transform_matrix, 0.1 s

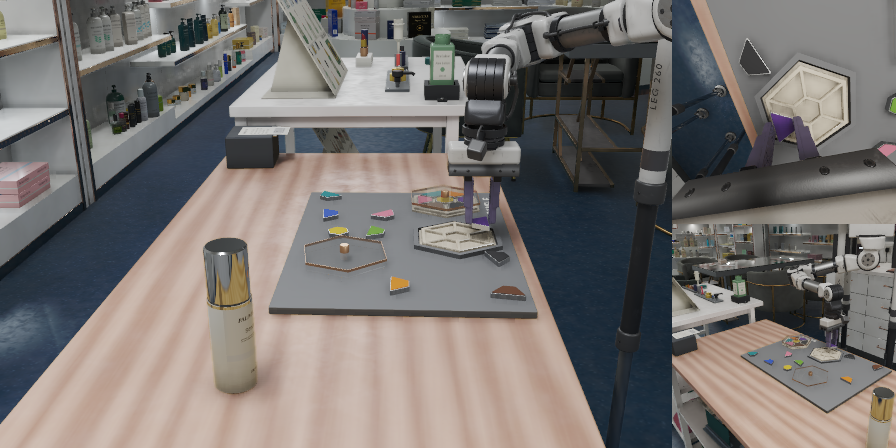R 560 -100 55, 1 0 -100, 87 -50 0, 27. Base. Camera 1259 870 479, -39 -86 -35, -91 42 -2
matrix: 0.495 0.869 0.006 0.560 0.869 -0.495 0.001 -0.100 0.004 0.005 -1.000 0.055; gripper: 0.027
base: 0.000 0.000 0.000

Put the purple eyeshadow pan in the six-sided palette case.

matrix: 0.495 0.869 0.006 0.561 0.869 -0.495 0.001 -0.100 0.004 0.005 -1.000 0.051; gripper: 0.024
